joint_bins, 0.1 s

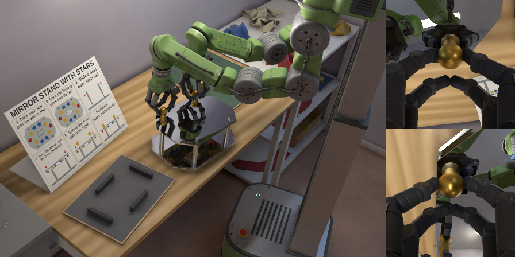R joints -40 9 44 59 121 146 -2, 451 115 147, 0 1 -100, -96 29 0, 24, tips 19 -19 147, 18 21 147, -18 5 142, -18 -8 142. L joints 6 -5 63 53 124 142 -1, 526 246 147, 1 0 -100, 49 87 0, 24, tips 19 19 147, 18 -21 147, -18 -7 142, -18 7 142. Torso joints 728. Base. Camera 8 1484 1172, 23 -74 -64, -93 -36 8

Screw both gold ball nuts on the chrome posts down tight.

130 132 120 134 125 132 165 19 128 128 128 128 128 128 128 128 128 128 128 128 128 123 136 124 131 124 93 19 128 128 128 128 128 128 128 128 128 128 128 128 128 128 128 128
